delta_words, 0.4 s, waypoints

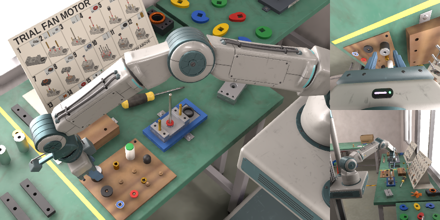R -180 1060 645, 33 93 17, -47 0 88, 45. Base. Camera 1117, 0 78 62, 100 0 0

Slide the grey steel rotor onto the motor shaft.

R down 20 tipaway 0 B500500500
